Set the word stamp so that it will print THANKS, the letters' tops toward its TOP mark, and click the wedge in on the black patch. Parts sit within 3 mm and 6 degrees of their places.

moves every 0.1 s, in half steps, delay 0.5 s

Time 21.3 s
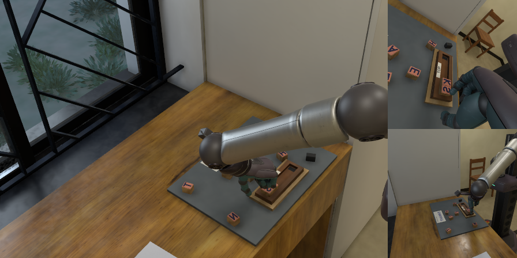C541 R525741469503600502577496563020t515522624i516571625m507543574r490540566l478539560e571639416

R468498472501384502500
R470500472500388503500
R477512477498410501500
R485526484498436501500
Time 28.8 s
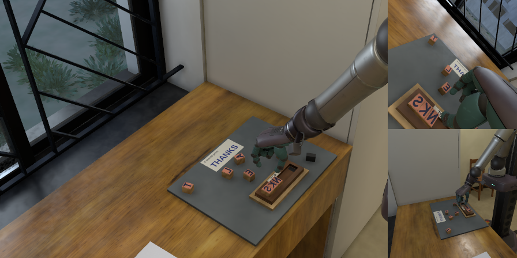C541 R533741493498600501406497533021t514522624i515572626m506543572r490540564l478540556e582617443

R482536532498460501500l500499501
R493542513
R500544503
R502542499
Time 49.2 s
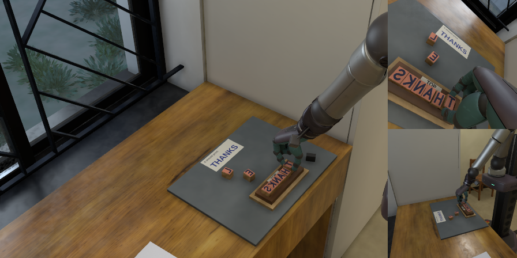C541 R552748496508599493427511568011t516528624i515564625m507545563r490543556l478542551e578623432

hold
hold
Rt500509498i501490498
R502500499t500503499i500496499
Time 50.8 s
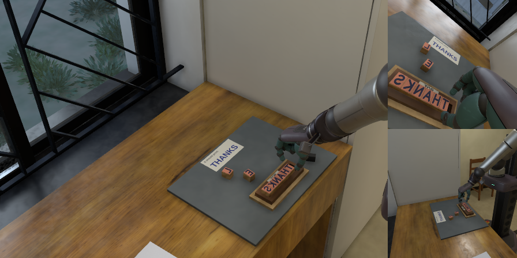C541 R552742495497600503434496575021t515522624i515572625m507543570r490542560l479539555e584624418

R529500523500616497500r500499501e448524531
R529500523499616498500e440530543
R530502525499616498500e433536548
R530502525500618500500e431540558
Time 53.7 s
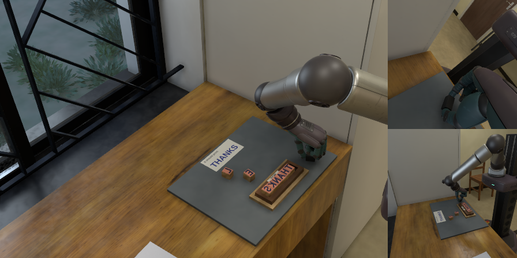C541 R570753510505600499596495473012t515527624i515565626m507543574r490540566l478539559e556646450

R477416477504524512500m500500497l500500498
R452430456509550521500m500500497r500500497l500501498
R434468440514570527500
R430502438515572529500m500500497r500501498l500501498
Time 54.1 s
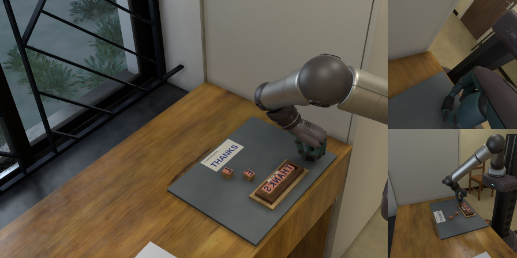C541 R570752510505600499596495473012t515527624i515564625m507543572r490540563l479539557e556645450

R452530456511552520500
R475538479506528511500
R495530494m500501498r500501499l500501499
hold
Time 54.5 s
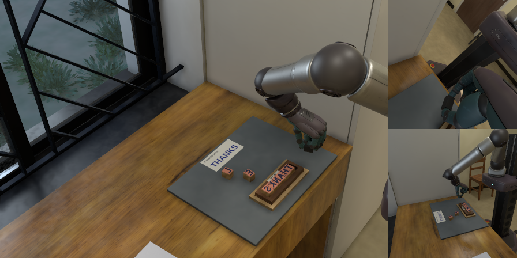C541 R564740506497600502590503457012t515527624i515564625m507544568r490540560l479540554e563635446

R503504500
hold
hold
hold
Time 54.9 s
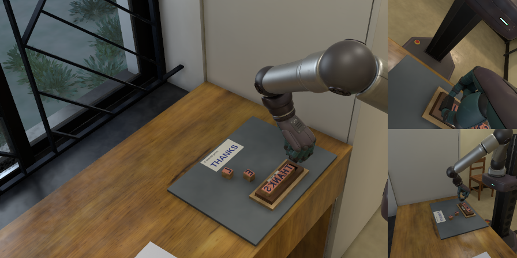C541 R556744499489599510574515434012t515527624i515564625m507544565r490541559l478541553e563636445

Rt501509498i501492498r499501499
R502500496497498505500t501511497i501490497
R502504493493496511500t501512497m500500499r499501498l500500499
R501506492492494512500t501512497i502489497
R501506494493496508500r500501499
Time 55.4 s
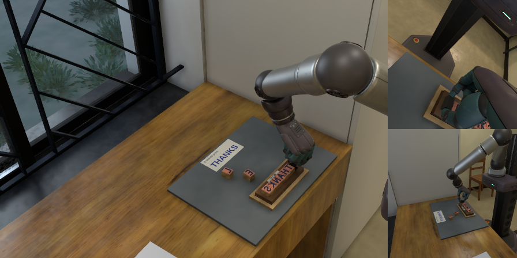C541 R556745499488599510574515434012t515527624i515564625m507545564r490542558l478542552e562636445

R500504497
R503504498
R504506499499500498500
R504506499496500495500
R501504502493500491500
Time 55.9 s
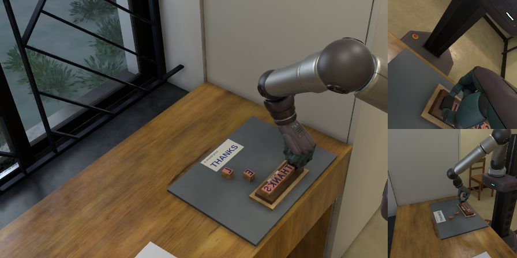C541 R555746498483598506574517435011t515528624i516564625m507545563r489543556l478542551e563635446

R498502504486500483500
R495504504486500476500
R494508505490502472500
R494508502494502477500
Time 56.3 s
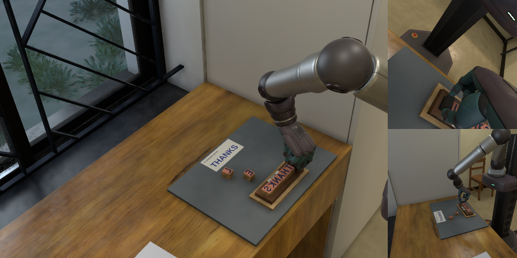C541 R556747497484599505575516435011t515528624i516564625m507545563r490543556l478542551e563635447

R498506501498500484500
hold
hold
hold
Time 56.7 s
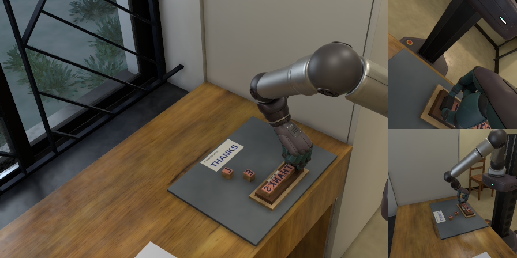C541 R555748498496600498575502434011t516527624i516563625m507545563r490543556l478542551e558641451

R503500500t501506499i501494499
Rt500501500i500499500
R503498500t500498500i500502500
R503496500t500496500i500504500
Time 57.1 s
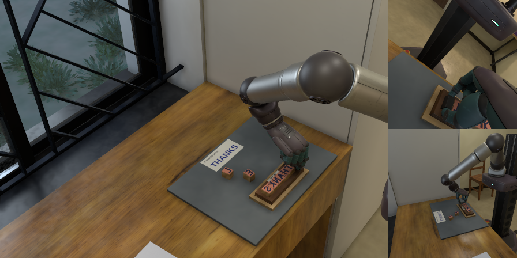C541 R555749498503600497575496434011t516528624i516564625m507545563r490543556l478542551e556645452

R503486500504500505500t500496500e507490487
R503476500506500508500i500503500m500500501e512480480
R497474505506500508500t499500500m500499505r500500503l500499501
R488478514m500498507r500498506l501498505
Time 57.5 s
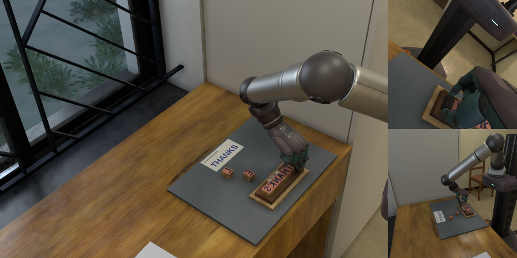C541 R555749498503600497575496434013t516527624i516565626m507545563r490543556l478542551e556645452

R480490523m499499507r500499504l501499504
R477496529i499501500m499500506r500498505
R482508519l501498503
R492514512r500498504l501498503
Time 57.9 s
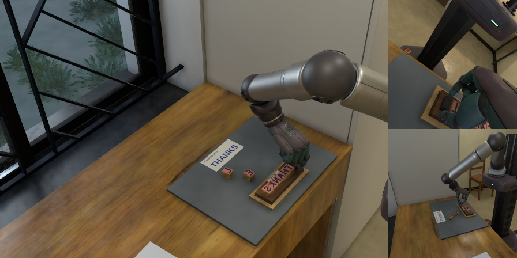C541 R554746498500600500575500434018t515523624i516569626m507544565r490543557l478541551e558642449

R500520503r500500502
R503520500r500500502l500500501
R502526499m500500501l500501501
R500530500
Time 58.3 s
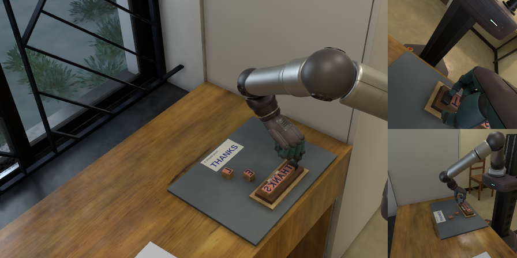C541 R551745502500600500575500434018t515524624i515570626m506543573r490541563l479540556e557644452

Rl500501501
R497528500
hold
Ri500502501
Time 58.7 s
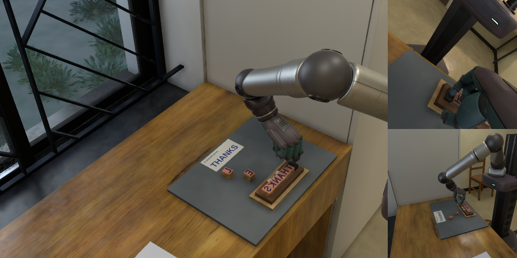C541 R551746502501600499575499434017t515524624i515569625m506543573r490540566l479538558e556645453

Ri500503502
hold
R498530501
R498534501i499504502
R498536501
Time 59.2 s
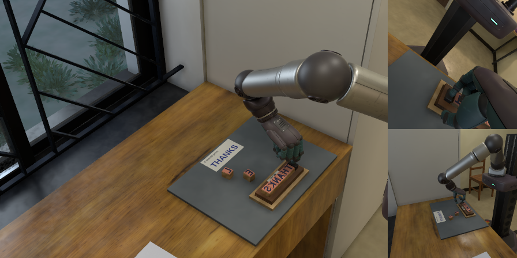C541 R551746502502600499575498434017t515524624i515568624m506543574r490540566l479539559e556646453

R497538500
Ri500505503
R496538501i500506503
hold
Ri499507503
Ri499507503
R497538500i500508503
R497532500i500508502
R497524500
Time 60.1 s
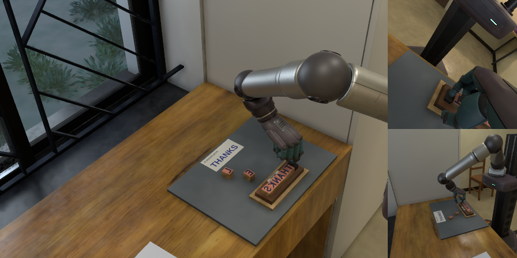C541 R551746502502600498575497434017t515524624i515568625m506543574r490540566l479539559e555646454

R499514498i500509501
R500504497
R502498499
R502494499
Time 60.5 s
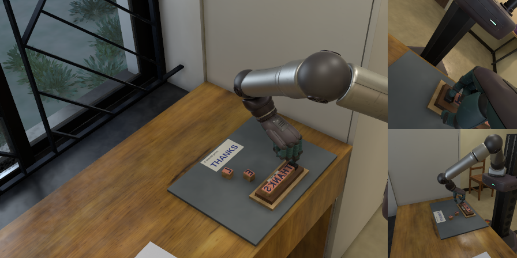C541 R551746503502600498575497434017t515524624i515568626m506543574r490540566l479539559e556646454

Ri499504500
hold
Ri499495499
Ri500494499
